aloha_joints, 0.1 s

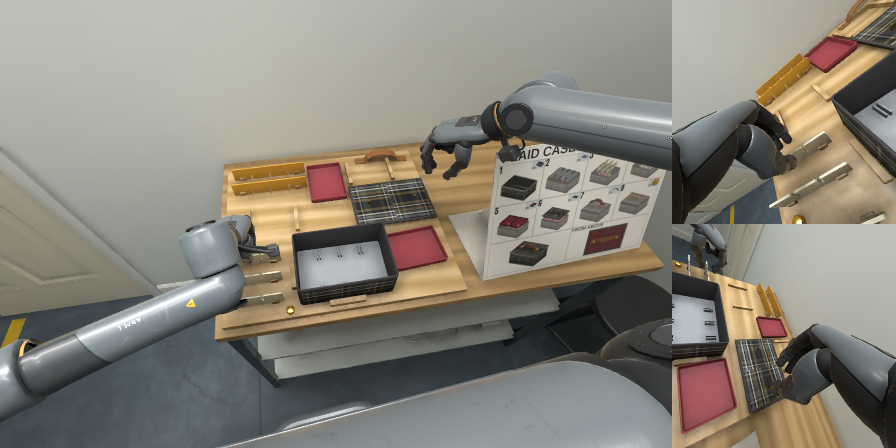R joints 28 95 -42 117 98 -37 -14, 530 -328 208, 1 0 -100, 75 66 1, 20, tips 17 28 123, 25 65 125, 6 65 125, -13 40 67. L joints 29 49 -67 117 9 -70 77, 502 93 83, 1 1 -100, -100 5 -1, 18, tips 17 -29 124, 25 -64 125, 6 -64 125, -13 -40 67. Torso joints 738. Base. Head -13 55. Camera 120 -16 682, 56 -13 -82, -22 -98 0
[0.513, 0.853, -1.162, 2.043, 0.149, -1.229, 1.342, 0.19, 0.017, -0.029, 0.124, 0.025, -0.064, 0.125, 0.006, -0.064, 0.125, -0.013, -0.040, 0.067, 0.493, 1.652, -0.733, 2.041, 1.703, -0.650, -0.253, 0.21, 0.017, 0.028, 0.123, 0.025, 0.065, 0.125, 0.006, 0.065, 0.125, -0.013, 0.040, 0.067, 0.738, 0.000, 0.000, 0.000, -0.222, 0.960]

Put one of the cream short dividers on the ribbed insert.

[0.497, 0.834, -1.176, 2.004, 0.116, -1.198, 1.352, 0.19, 0.017, -0.029, 0.124, 0.025, -0.064, 0.125, 0.006, -0.064, 0.125, -0.013, -0.040, 0.068, 0.493, 1.653, -0.733, 2.041, 1.703, -0.650, -0.253, 0.22, 0.017, 0.028, 0.123, 0.026, 0.066, 0.125, 0.006, 0.065, 0.125, -0.013, 0.040, 0.067, 0.738, 0.000, 0.000, 0.000, -0.221, 0.960]
